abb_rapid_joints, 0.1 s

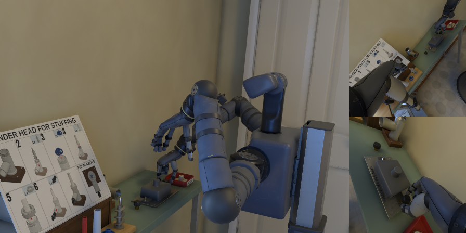R joints 115 45 -123 121 -114 42 -126, 492 -115 44, -1 -1 -100, 83 56 -1, 15, tips 15 26 124, 16 68 126, 6 43 68, -10 41 60, -21 41 54. L joints 98 98 -31 128 123 -105 24, 250 349 317, 0 0 -100, -94 34 0, 96, tips 15 12 123, 21 -106 124, 4 -106 125, -13 -107 122, -28 -104 102. Torso joints 619. Base. Camera -261 1520 669, 40 -90 -19, -91 -42 7
T_ROB_R: MoveAbsJ [114.8,45.2,-123.4,121.4,-113.6,42.3,-125.7], vmax, fine, tool0;
T_ROB_R: g_MoveTo 15.0;
T_ROB_R: Set_thumb [14.7,25.7,124.0];
T_ROB_R: Set_index [15.6,67.9,125.8];
T_ROB_R: Set_middle [6.3,43.5,67.6];
T_ROB_R: Set_ring [-9.6,40.8,60.1];
T_ROB_R: Set_little [-21.4,40.6,54.0];
T_ROB_L: MoveAbsJ [97.7,97.7,-30.8,127.6,123.4,-104.8,23.6], vmax, fine, tool0;
T_ROB_L: g_MoveTo 96.0;
T_ROB_L: Set_thumb [15.1,12.0,123.1];
T_ROB_L: Set_index [21.1,-105.7,124.2];
T_ROB_L: Set_middle [4.0,-106.2,125.3];
T_ROB_L: Set_ring [-12.5,-106.9,121.5];
T_ROB_L: Set_little [-28.1,-104.4,102.2];
Set_torso [618.9];
Set_base [0.0,0.0,0.0];

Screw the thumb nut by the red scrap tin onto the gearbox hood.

T_ROB_R: MoveAbsJ [115.5,46.6,-125.1,117.9,-99.8,33.9,-150.1], vmax, fine, tool0;
T_ROB_R: g_MoveTo 12.1;
T_ROB_R: Set_thumb [14.7,28.2,124.5];
T_ROB_R: Set_index [14.6,63.9,125.3];
T_ROB_R: Set_middle [6.3,43.5,74.4];
T_ROB_R: Set_ring [-9.6,39.7,65.9];
T_ROB_R: Set_little [-21.4,38.6,59.9];
T_ROB_L: MoveAbsJ [97.7,97.6,-30.7,127.6,123.4,-104.9,23.7], vmax, fine, tool0;
Set_base [0.0,0.1,0.0];
